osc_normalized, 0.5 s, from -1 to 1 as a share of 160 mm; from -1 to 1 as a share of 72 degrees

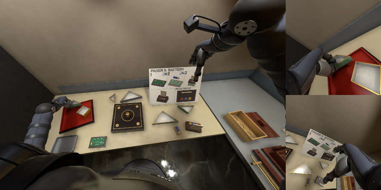R 492 -127 447, 0 0 -100, 100 0 0, 96, tips 15 -12 123, 21 106 124, 4 106 125, -13 107 122, -28 104 102. L 414 631 79, 19 12 -98, -81 -54 -22, 0, tips 15 -40 124, 23 -53 125, 6 -53 125, -10 -43 56, -22 -42 51. Base. Camera 126 15 678, 63 12 -76, 19 -98 0

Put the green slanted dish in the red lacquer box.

[0.000, 0.000, 0.000, 0.000, 0.000, 0.000, -1.00, 0.000, 0.000, 0.000, 0.000, 0.000, 0.000, 0.000, 0.000, 0.000, 0.000, 0.000, 0.000, 0.000, 0.000, 0.000, 0.017, -0.022, -0.030, -0.015, -0.002, 0.001, 1.00, 0.000, 0.000, 0.000, 0.000, 0.000, 0.000, 0.000, 0.000, 0.000, 0.000, 0.000, 0.000, 0.000, 0.000, 0.000, 0.000, 0.000, 0.000]
